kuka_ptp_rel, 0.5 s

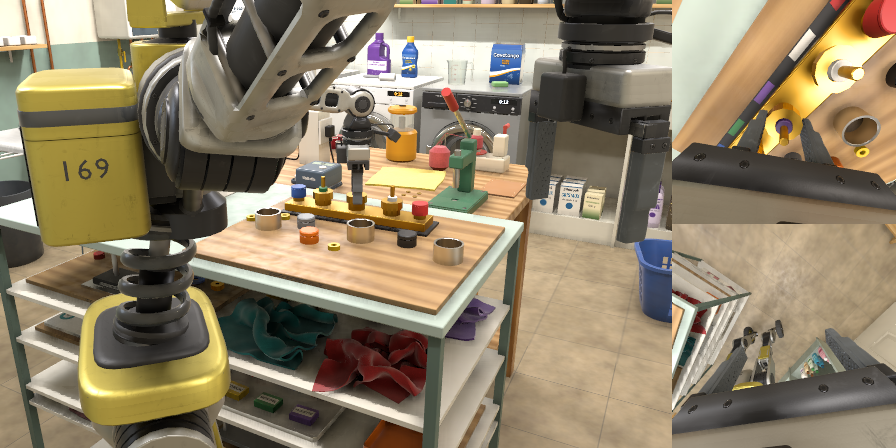R joints -9 124 21 117 -56 83 -146, 342 -317 314, 0 0 -100, 0 -100 0, 110. L joints 65 69 -74 71 84 -80 -16, 448 508 70, 0 0 -100, -30 -95 0, 46. Torso joints 484. Base. Camera -26 -730 482, 31 89 -34, 95 -33 0

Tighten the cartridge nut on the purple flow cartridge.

R: PTP_REL {A1 -0.03, A2 0.04, A3 0.03, A4 -0.07, A5 0.04, A6 0.03, A7 -0.04}
L: PTP_REL {A1 1.51, A2 0.17, A3 -2.21, A4 0.00, A5 0.88, A6 0.63, A7 -56.44}
L: GRIP(35.6)
